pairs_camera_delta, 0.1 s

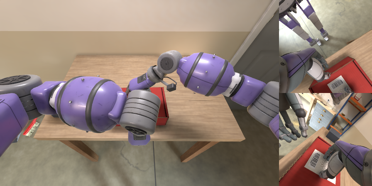R -4 29 555, 0 61 79, -100 2 -1, 42, tips 13 14 124, 21 71 125, 3 72 125, -12 72 121. L -14 106 452, -1 -18 98, -1 -98 -18, 15, tips 15 -32 124, 21 -62 125, 4 -62 125, -13 -62 122. Base. Head 0 52. Camera 548, 0 -62 -79

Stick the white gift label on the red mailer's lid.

R: position x=+2 y=+24 z=-13 rotation rx=-0.5 ry=+0.0 rz=-0.1 grip=-3 thumb thumb_x=+5 thumb_y=+4 thumb_z=+0 index index_x=+0 index_y=+0 index_z=+0 middle middle_x=+1 middle_y=+0 middle_z=+1 | L: position x=-42 y=-10 z=-13 rotation rx=-0.2 ry=-0.1 rz=-0.1 grip=+6 thumb thumb_x=-1 thumb_y=+3 thumb_z=+0 index index_x=+0 index_y=-3 index_z=+0 middle middle_x=+0 middle_y=-3 middle_z=+0 ring ring_x=+0 ring_y=-3 ring_z=+0 | base forward=+0 left=+0 turn_left=+0.0 | head pan=+0.0 tilt=-0.1
